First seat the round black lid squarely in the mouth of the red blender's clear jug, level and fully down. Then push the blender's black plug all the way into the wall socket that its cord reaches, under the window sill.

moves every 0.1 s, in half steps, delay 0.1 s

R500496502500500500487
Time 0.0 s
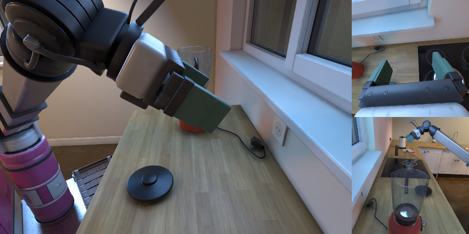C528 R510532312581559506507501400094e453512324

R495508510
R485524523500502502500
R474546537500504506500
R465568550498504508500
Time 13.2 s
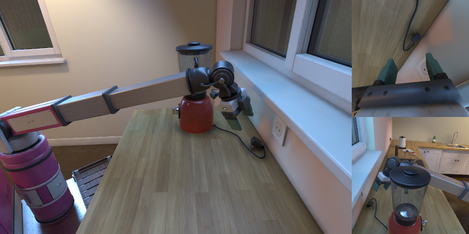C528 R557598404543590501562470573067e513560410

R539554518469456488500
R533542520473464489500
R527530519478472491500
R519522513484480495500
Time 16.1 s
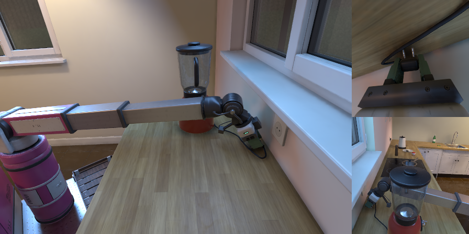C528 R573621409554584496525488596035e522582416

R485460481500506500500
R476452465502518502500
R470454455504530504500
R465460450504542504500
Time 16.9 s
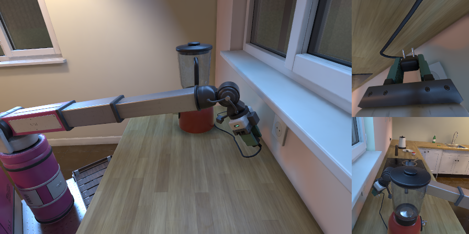C528 R561608392542587474569487571036e516569410

R468496470498554506500
R468498470498554506500
R467500472496552506500
R467506474496552506500
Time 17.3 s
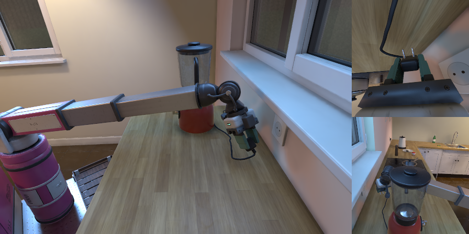C528 R555608385527588461590491542036e518568411

R467512476498554506500
R469520482496552506500
R471526489494550506500
R478528497494544506500
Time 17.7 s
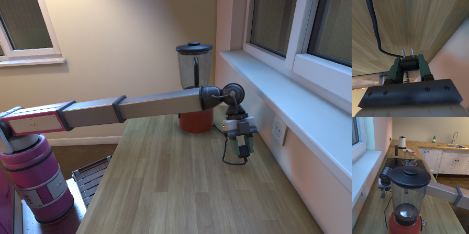C528 R548612380505588452600496504036e522573410

R484524503494536506500
R490518505494526504500
R492512504496516502500
R496504504498508502500
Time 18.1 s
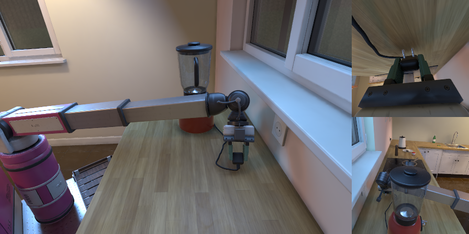C528 R545618381489585449597500478036e526578411

hold
hold
R498496500
hold
hold
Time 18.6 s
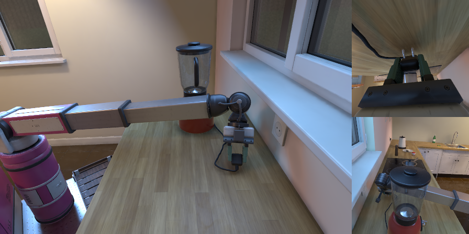C528 R545618381488585449597500477036e526579411

R500502502
R500510502
R500512502
R498510500500500500513
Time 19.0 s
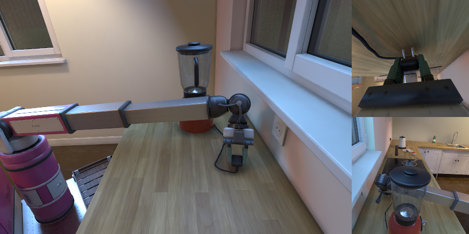C528 R545621381488585449597500477036e527581412

hold
R500500502
R500498502
hold
